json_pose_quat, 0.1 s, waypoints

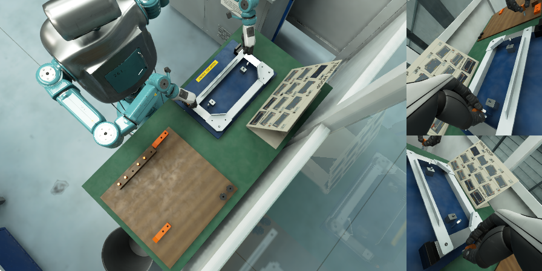R 433 102 134, 0 0 -100, 87 50 0, 6, tips 15 34 124, 21 56 125, 4 55 125. L 433 498 134, 1 0 -100, -86 50 0, 4, tips 15 -37 125, 21 -55 125, 4 -57 126. Base. Camera 766 -140 1201, -16 16 -97, 71 70 0
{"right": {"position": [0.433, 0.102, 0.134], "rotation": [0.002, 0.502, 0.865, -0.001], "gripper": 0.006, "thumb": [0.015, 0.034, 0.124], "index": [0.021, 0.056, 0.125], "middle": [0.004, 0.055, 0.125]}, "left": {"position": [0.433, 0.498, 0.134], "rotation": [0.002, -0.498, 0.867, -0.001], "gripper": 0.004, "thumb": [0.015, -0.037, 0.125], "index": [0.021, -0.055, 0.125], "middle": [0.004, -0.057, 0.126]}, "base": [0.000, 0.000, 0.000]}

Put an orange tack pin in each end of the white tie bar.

{"right": {"position": [0.433, 0.101, 0.134], "rotation": [0.002, 0.507, 0.862, -0.001], "gripper": 0.000, "thumb": [0.015, 0.038, 0.123], "index": [0.021, 0.054, 0.125], "middle": [0.004, 0.053, 0.125]}, "left": {"position": [0.433, 0.497, 0.135], "rotation": [0.001, -0.493, 0.870, -0.001], "gripper": 0.000, "thumb": [0.016, -0.045, 0.123], "index": [0.020, -0.050, 0.124], "middle": [0.004, -0.052, 0.124]}, "base": [0.000, 0.009, 0.033]}
